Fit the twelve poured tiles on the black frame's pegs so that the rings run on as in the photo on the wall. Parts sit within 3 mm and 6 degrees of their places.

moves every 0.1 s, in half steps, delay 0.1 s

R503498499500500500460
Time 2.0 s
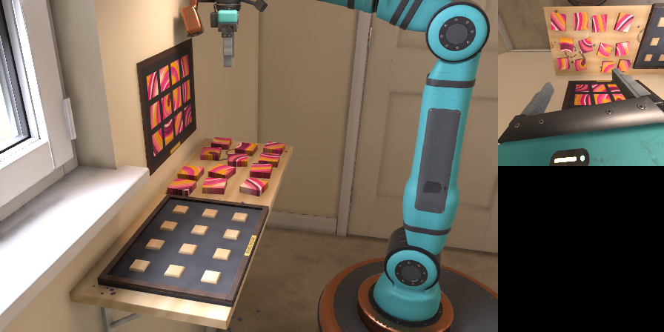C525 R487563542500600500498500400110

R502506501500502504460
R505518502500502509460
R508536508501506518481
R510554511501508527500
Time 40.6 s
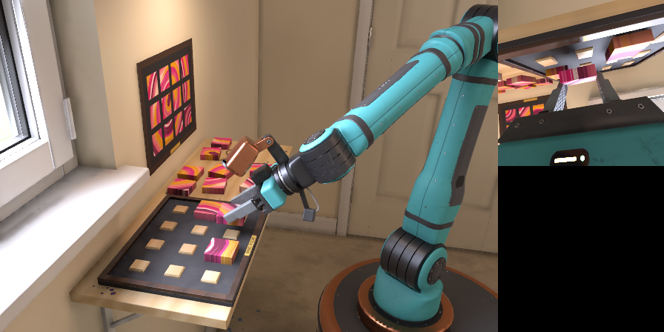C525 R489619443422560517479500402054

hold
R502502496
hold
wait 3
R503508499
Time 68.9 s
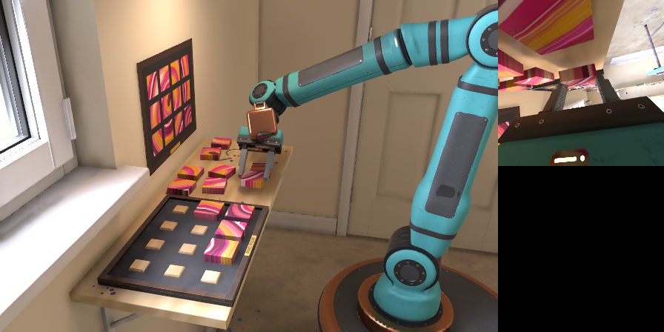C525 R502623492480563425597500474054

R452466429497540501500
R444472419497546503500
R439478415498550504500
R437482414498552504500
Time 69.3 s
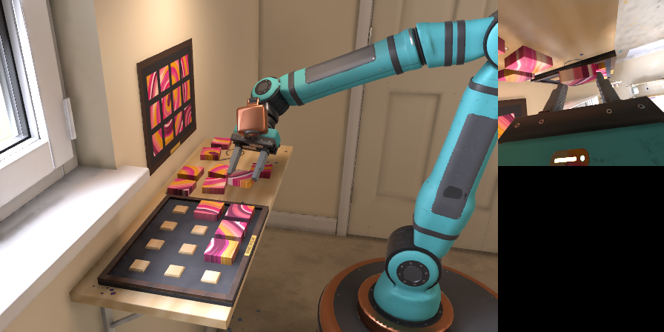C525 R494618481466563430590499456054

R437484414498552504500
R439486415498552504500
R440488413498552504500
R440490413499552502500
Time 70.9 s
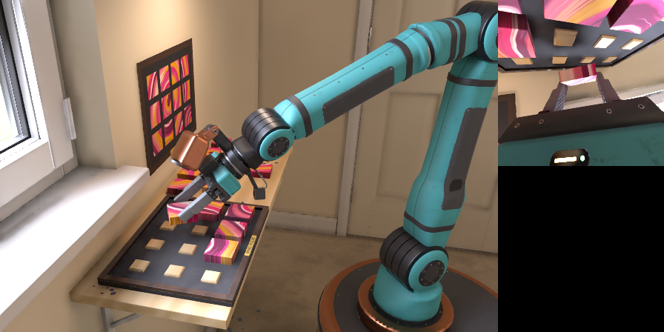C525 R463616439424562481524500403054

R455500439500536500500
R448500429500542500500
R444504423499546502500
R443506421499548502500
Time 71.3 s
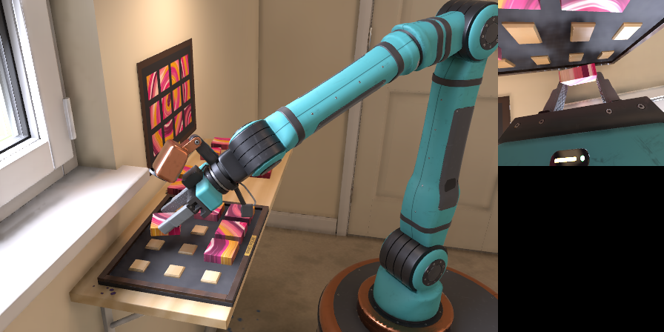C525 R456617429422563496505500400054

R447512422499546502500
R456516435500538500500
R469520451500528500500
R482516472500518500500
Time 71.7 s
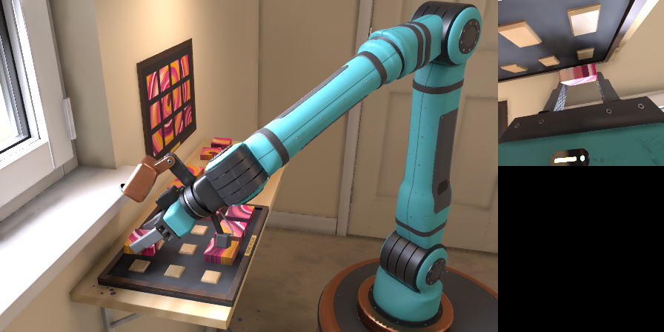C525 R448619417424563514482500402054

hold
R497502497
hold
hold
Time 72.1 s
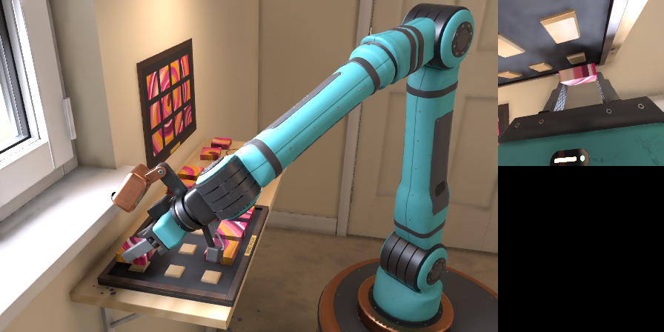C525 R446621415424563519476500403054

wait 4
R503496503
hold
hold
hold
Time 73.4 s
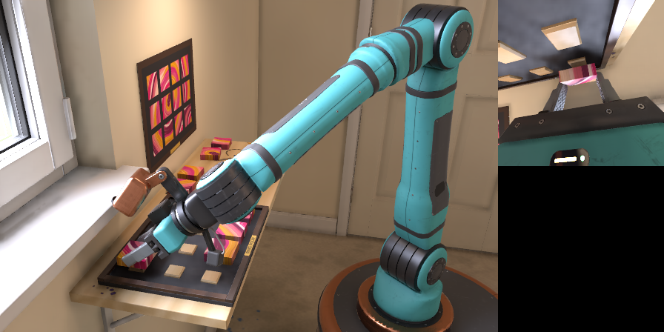C525 R446623415425563519476500403054

R502516501
R502512501
R502508501
R501504503
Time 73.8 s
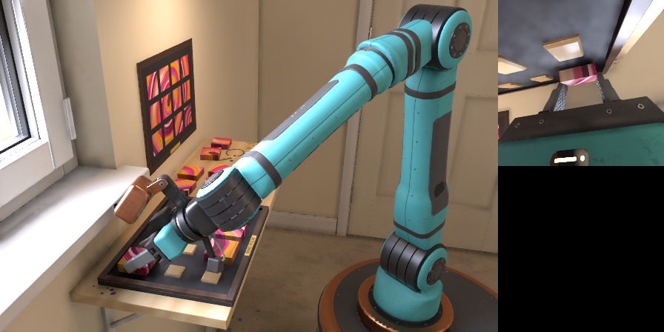C525 R446627415424563519476500403054

R501502503
hold
hold
R501498503500500500510
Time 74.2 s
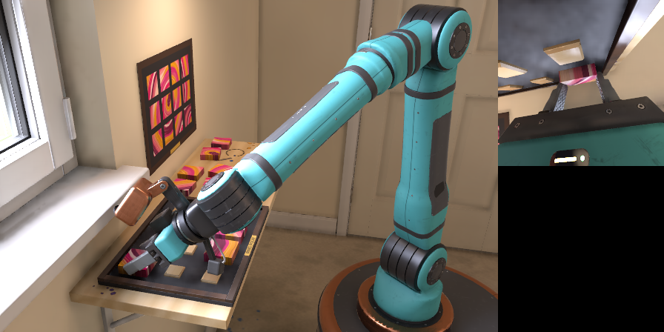C525 R446627415424563519476500403054

R501498503500500500507
hold
hold
hold
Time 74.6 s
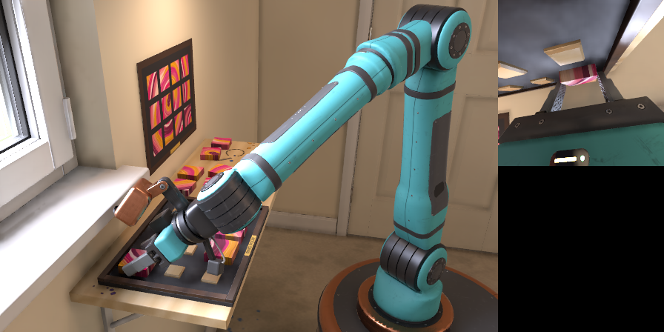C525 R446627415424563519476500403061

hold
R502488501
R502478501
R502466501
R504456506500500500508
R506452520
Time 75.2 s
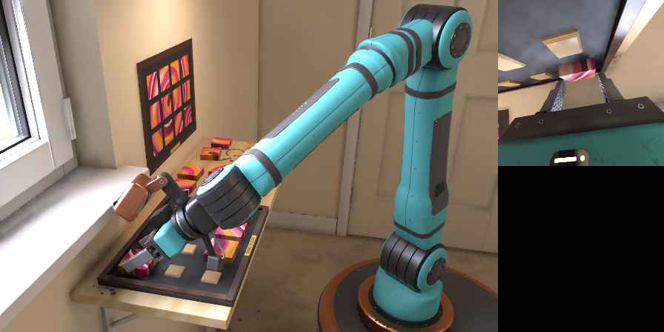C525 R446625415424563519476500403061

R511452544
R519460576501502503500
R527468603
R534476622501504503500
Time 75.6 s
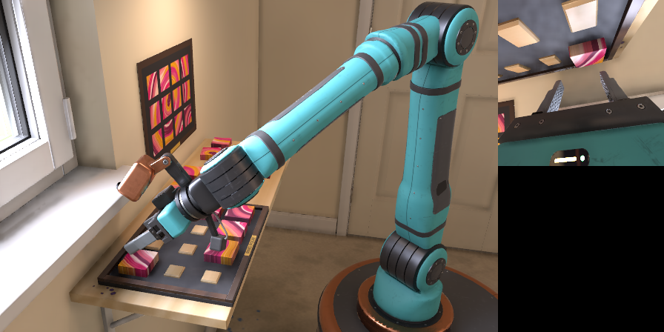C525 R448618422424562519476500403069

R536482632
R537488634499504502500
R537492636501504503500
R534498637
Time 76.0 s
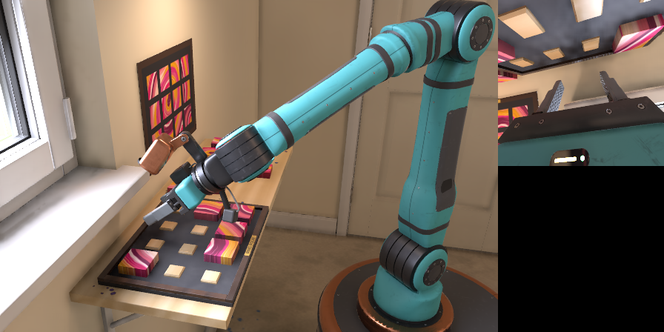C525 R453616442424562520474500403069

R531502638500504500500
R527504638
R522506639501504498500
R516512638501504498500
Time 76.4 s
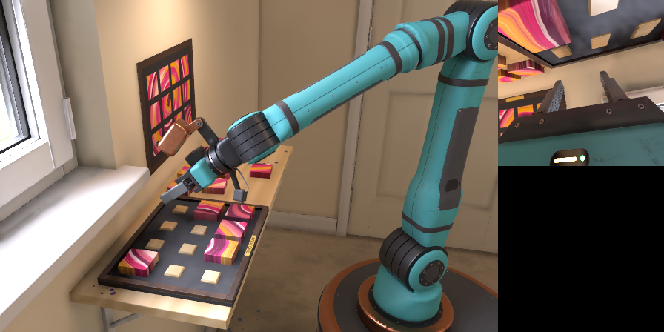C525 R457616463424562521473500404069

R509516635501504498500
R500522629501504498500
R495526618501504498500
R490530594
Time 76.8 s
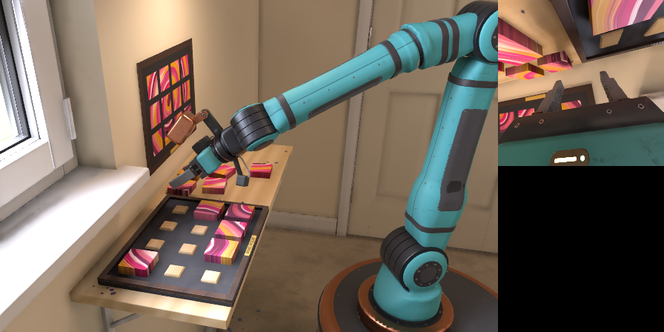C525 R458619483425562522471500404069

R490532568
R493522541500502500500
hold
hold
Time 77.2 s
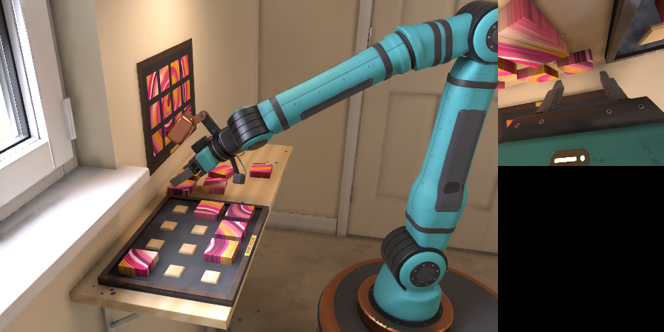C525 R456624494426563523470500404069

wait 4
R501498498
hold
hold
hold
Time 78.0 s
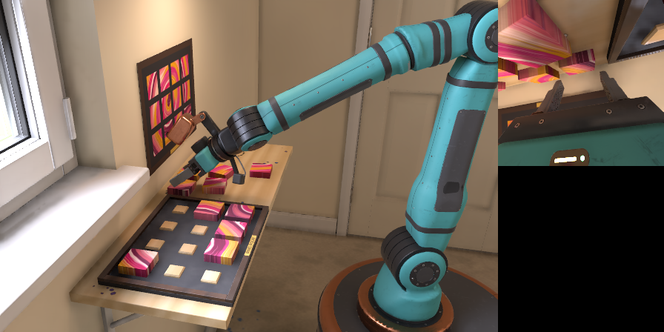C525 R456624494426563523470500405069

R503506497
R503514497
R503524497
R503526499
R503522499
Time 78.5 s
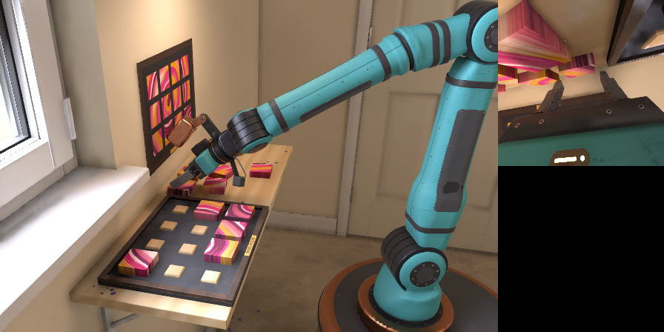C525 R456626494426563523470500405069

R503516499
hold
hold
hold
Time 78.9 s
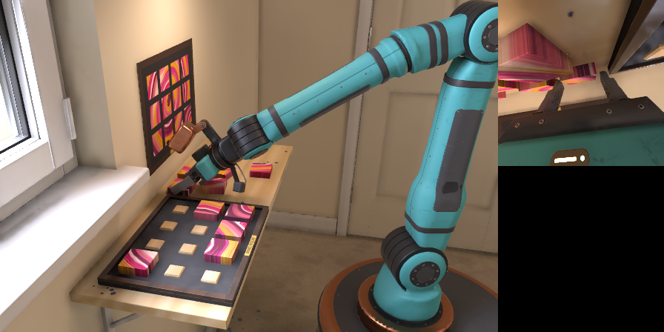C525 R457629494426563523470500405069

R502498501500502500460
R502498501500502500460
R500498500500500500460
R500498500500500500490
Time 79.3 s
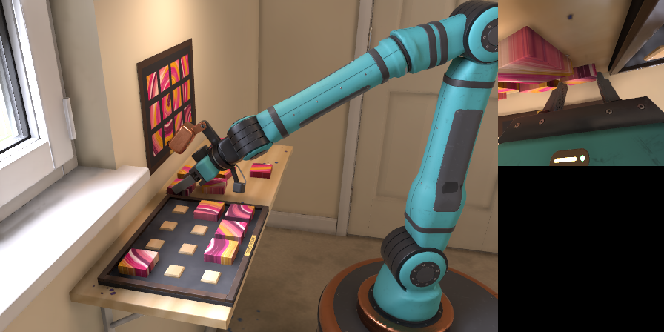C525 R457629494426563524469500405054

R502498501500500500490
R502498501500500500490
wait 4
R502490501
R502480501
R502466501
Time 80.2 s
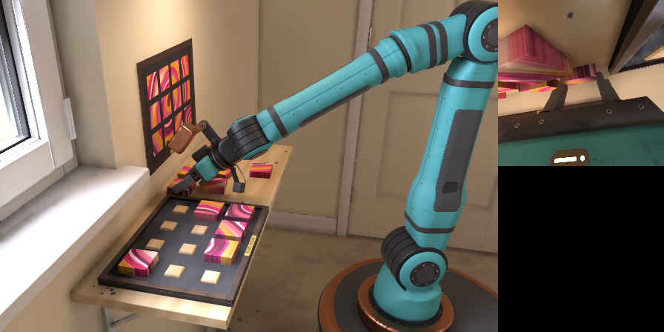C525 R457629494426563524470500405054

R502456496
R508450477
R514450454
R525454417501498503500
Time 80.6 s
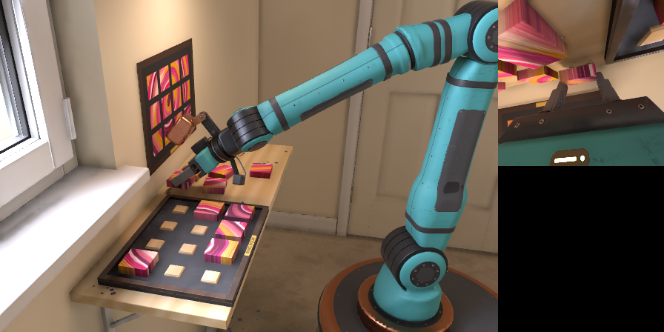C525 R457623493426563524470500405054

R531460389
R538470368501496503500
R540476358499496502500
R542482353499496502500
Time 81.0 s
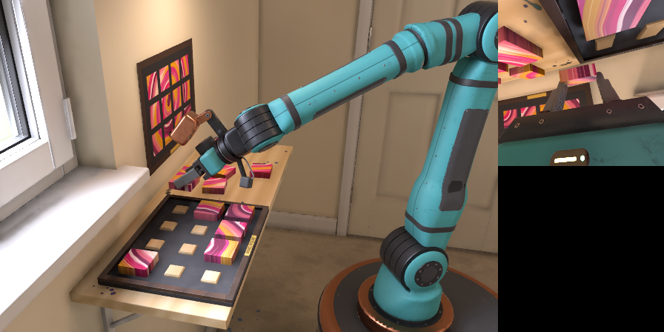C525 R461617476425562524470501404054

R542486353499496502500
R541492350499496502500
R541494350
R541496350498496499500
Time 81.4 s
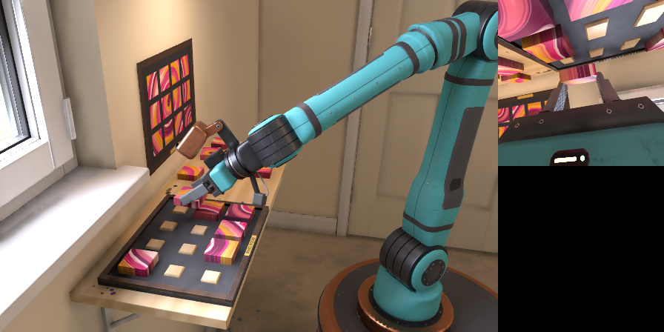C525 R468615453424561523472500404054

R541498350498496499500
R541504350499494497500
R542506353
R540512358499496497500
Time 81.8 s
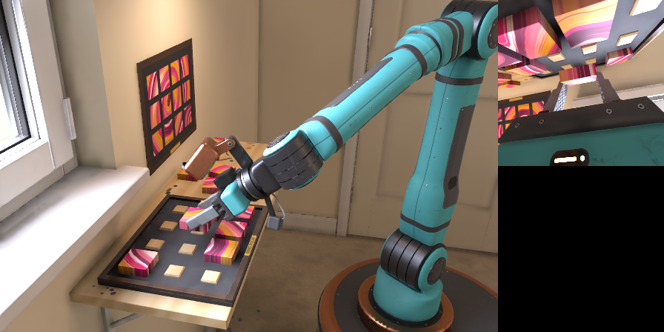C525 R474615430424561521474500403054

R537518370497496497500
R529524395
R523526423
R515522456
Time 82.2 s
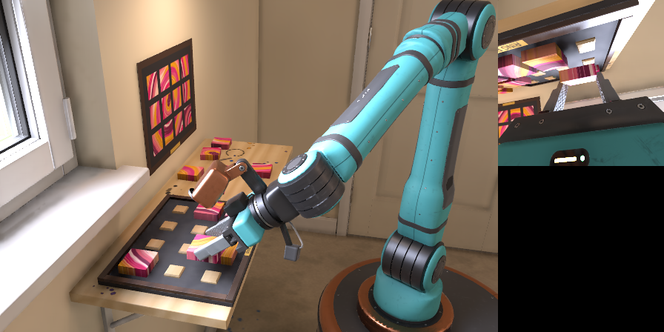C525 R479618411424562519476500403054

hold
R503504493
hold
hold
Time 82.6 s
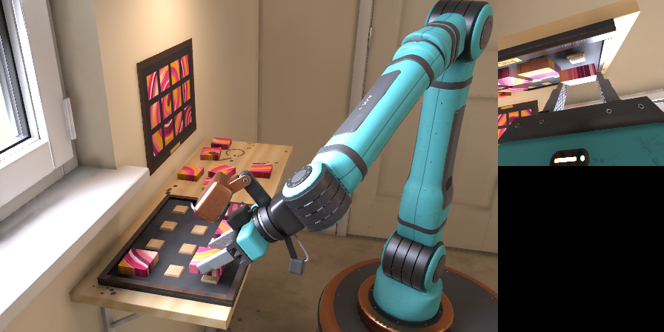C525 R480621406424563519476500403054

hold
R504508502
R504520500
R504526500
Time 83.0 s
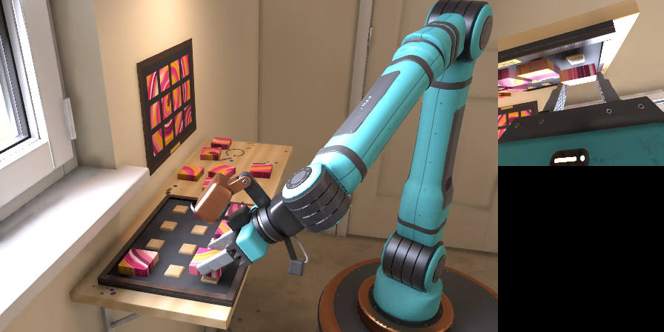C525 R480621406424563519476500403054

R504526500
R504520502
R503516503
R501512503
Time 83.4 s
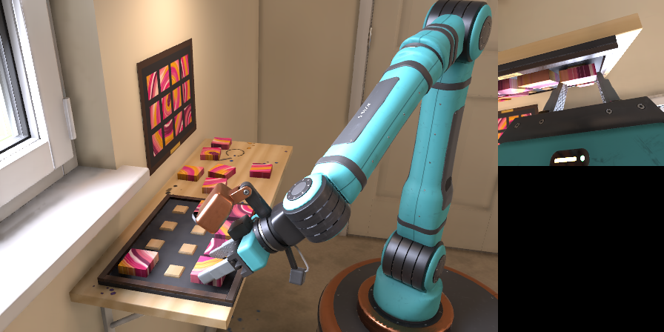C525 R481626406424563519476500403054

R501508503
hold
hold
R502500501
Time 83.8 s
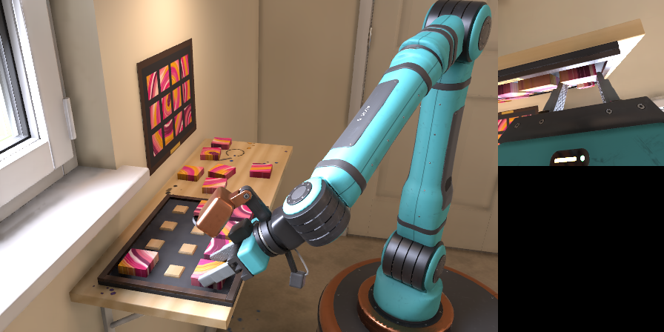C525 R481627406424563519476500403054

hold
hold
R502500501500500500510
R502500501500500500504
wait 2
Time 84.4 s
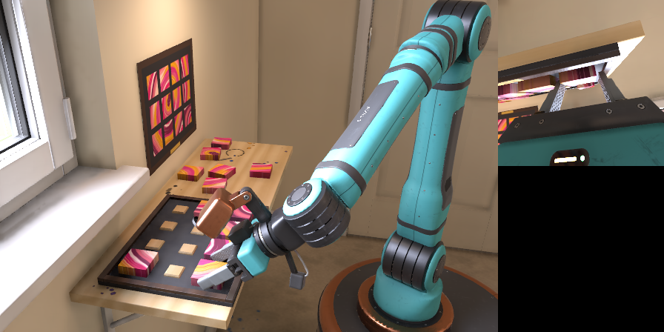C525 R481628406424563519476500403058

hold
R501496503
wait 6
R503488503
R503478503
R501466503
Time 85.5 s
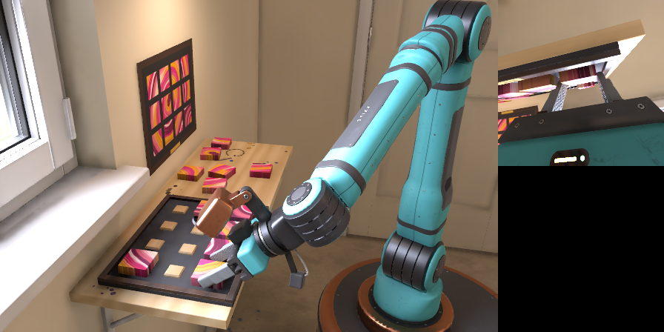C525 R481627406424563519476500403058

R502456505500502500514
R507454525500508500500
R513454549500518500500
R520462583499530502500
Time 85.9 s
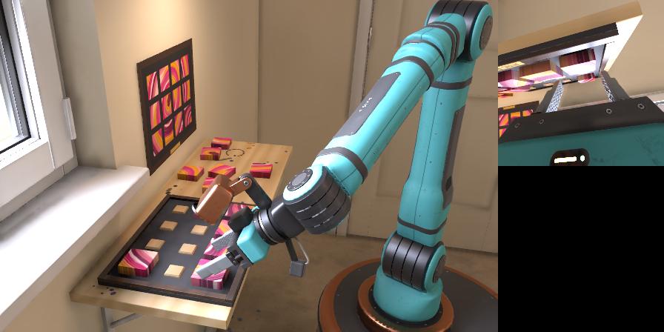C525 R481621408425563520474500403072

R529470609501540503500
R532478627501548503500
R535484635503552503500
R536488638501554503500
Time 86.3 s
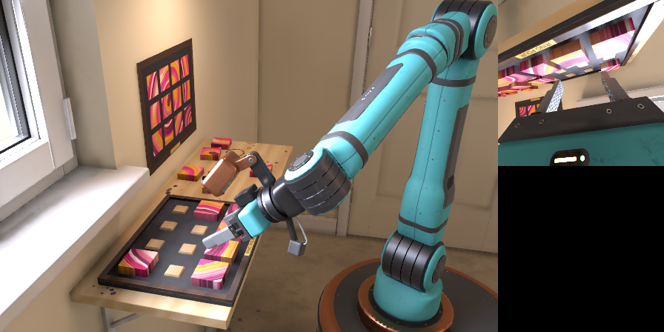C525 R485617424430562535455500411072

R538490639502554501500
R538492639502554501500
R538494639502554501500
R538496639504554502500
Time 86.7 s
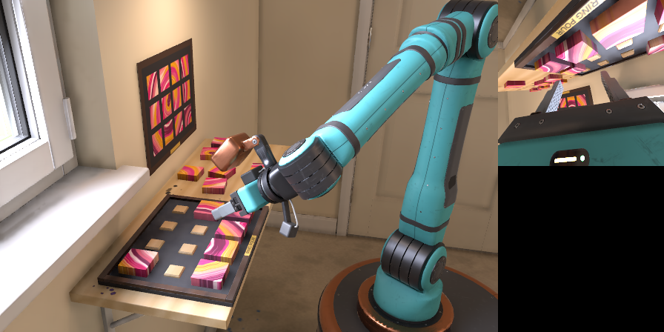C525 R490616445442561553432499427072

R538498639503554499500
R538500639503554499500
R538502639502554501500
R537504636502554501500
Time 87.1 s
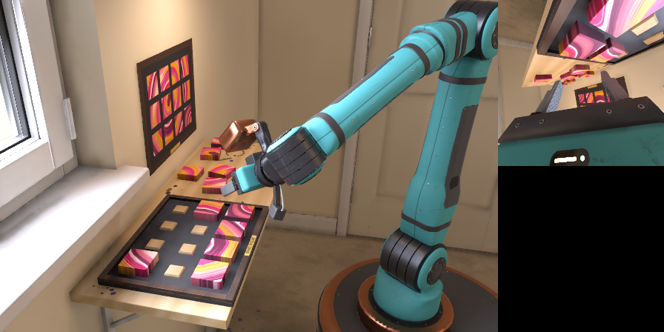C525 R495616466459561568414500449072

R537504636502554501500
R537506636503554499500
R539508637501552498500
R539512637501552498500
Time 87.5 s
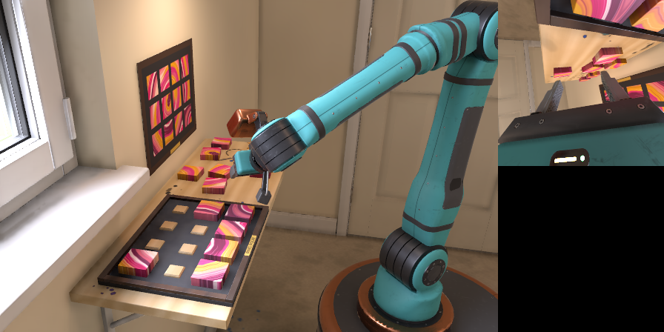C525 R500617487480561577403500475072

R539514637500552500500
R537520630500552500500
R533524619500548500500
R527528597500538500500
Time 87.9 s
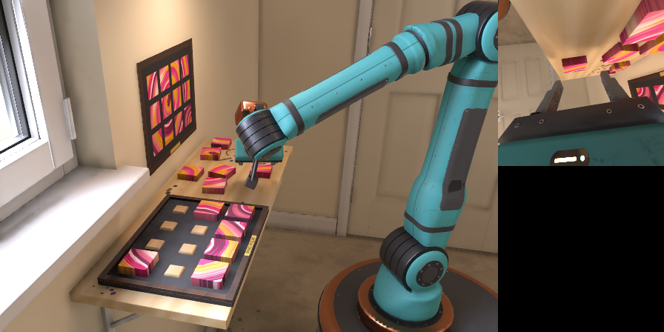C525 R506619508502562579400500502072

R521528572500528500500
R513522545500518500500
hold
hold
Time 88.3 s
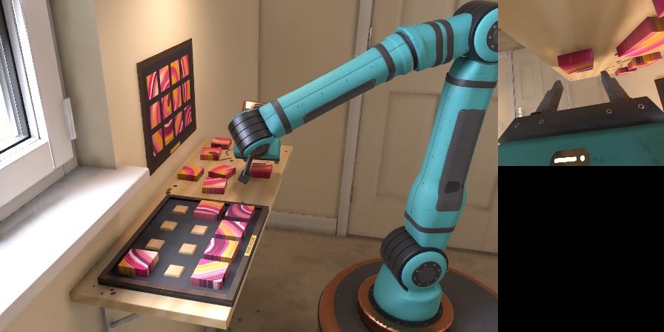C525 R509624519514562577401500517072

hold
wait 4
R501500498
hold
hold
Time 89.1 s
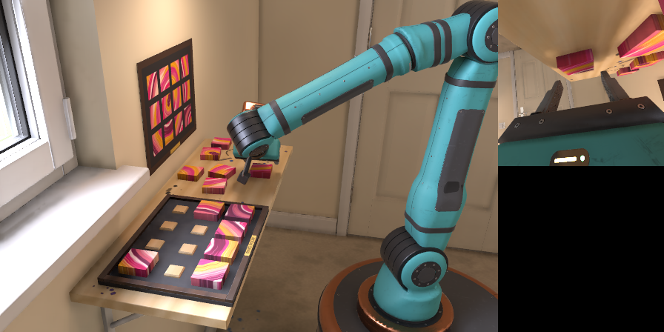C525 R509624520514562577402500518072

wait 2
R503506499
R503514497
R503524497
R503526499
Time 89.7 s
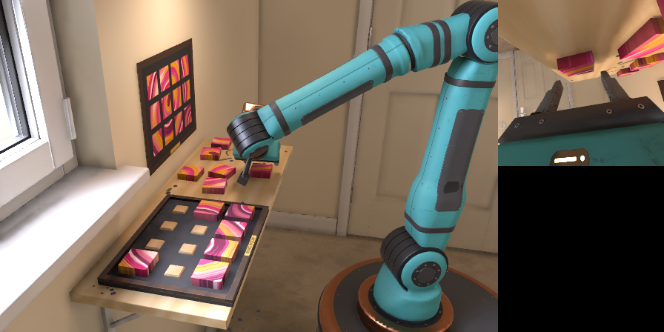C525 R509625519514562577402500518072

R503522499
R502516501
hold
hold
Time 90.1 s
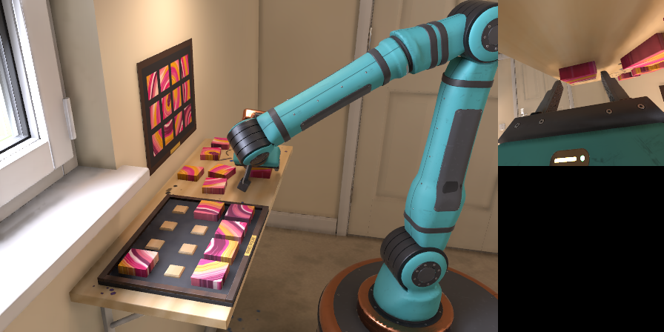C525 R509629519514562577402500518072

hold
R501498498500500500460
R501498498500500500460
R500498500500500500460
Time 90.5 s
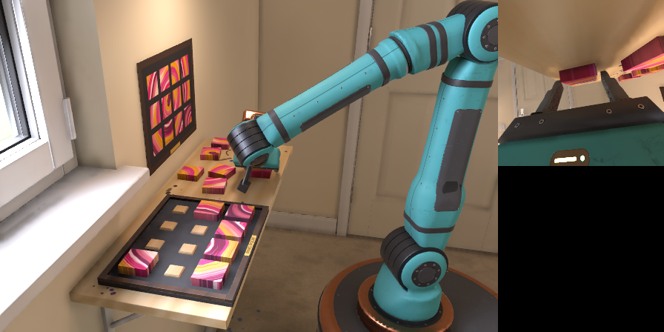C525 R509629519514562577402500518062

R502498501500500500490
R502498501500500500490
R502498501500500500490
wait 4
R503490499
R503480499
R503466499
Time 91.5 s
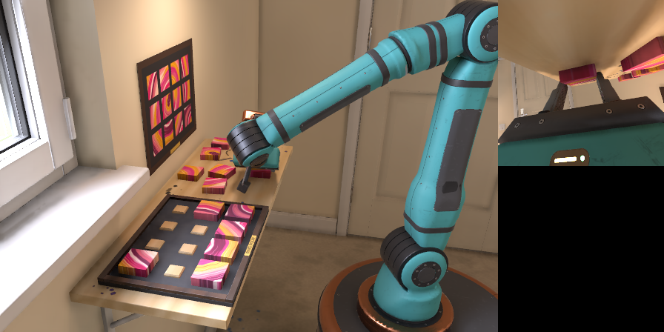C525 R509629519515562577402500518054

R500458500502498501500
R495456496502490501500
R490460489502480501500
R482466481502468501500
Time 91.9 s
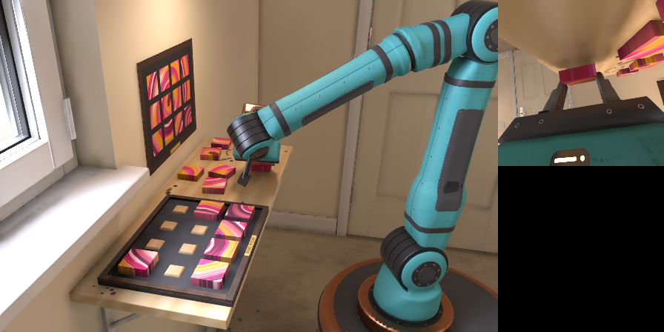C525 R509624519513561578401500517054

R476472474502458501500
R473478471502452501500
R472482470500448500500
R472486468500446500500
